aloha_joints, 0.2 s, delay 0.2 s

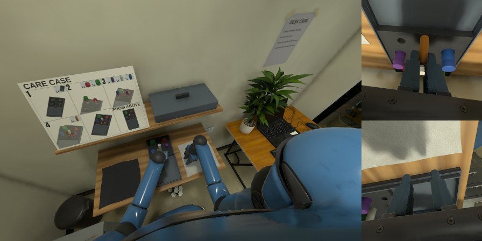R joints 4 -4 103 18 -99 -89, 414 -172 83, 1 31 -95, -100 3 0, 30. L joints -34 4 90 -13 -68 27, 508 -18 85, 49 -8 -87, 17 99 0, 13. Torso joints 804. Base. Camera 103 -25 905, 61 -20 -77, -32 -95 0
[-0.596, 0.077, 1.577, -0.230, -1.182, 0.464, 0.13, 0.075, -0.067, 1.792, 0.318, -1.731, -1.561, 0.32, 0.804, 0.000, 0.000, 0.000]

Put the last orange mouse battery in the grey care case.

[-0.643, 0.229, 1.349, -0.261, -1.119, 0.535, 0.01, 0.073, -0.068, 1.794, 0.318, -1.731, -1.559, 0.32, 0.804, 0.000, 0.000, 0.000]
